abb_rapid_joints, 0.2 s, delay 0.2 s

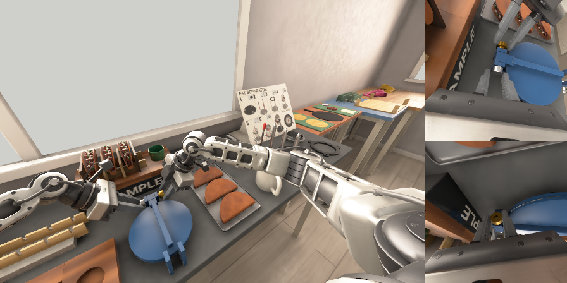R joints 58 42 -61 98 -103 68 131, 505 -109 43, 22 47 -85, -96 -3 -27, 26. L joints 72 25 -84 74 -68 55 -51, 507 -21 36, -5 -71 -71, -100 -2 10, 26. Torso joints 406. Base. Head -32 30. Camera 116 -49 444, 73 -46 -50, -54 -84 0
T_ROB_R: MoveAbsJ [58.1,41.8,-61.1,97.6,-103.1,68.5,131.4], vmax, fine, tool0;
T_ROB_R: g_MoveTo 25.5;
T_ROB_L: MoveAbsJ [72.3,25.0,-83.7,74.4,-67.8,55.4,-50.7], vmax, fine, tool0;
T_ROB_L: g_MoveTo 25.6;
Set_torso [405.6];
Set_base [0.0,0.0,0.0];
Set_head [-32.4,30.1];

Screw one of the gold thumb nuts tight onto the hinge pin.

T_ROB_R: MoveAbsJ [63.5,34.0,-61.6,80.3,-90.6,82.2,128.3], vmax, fine, tool0;
T_ROB_R: g_MoveTo 15.8;
T_ROB_L: MoveAbsJ [73.6,30.0,-88.7,87.0,-82.2,40.5,-46.2], vmax, fine, tool0;
T_ROB_L: g_MoveTo 14.6;
Set_torso [406.7];
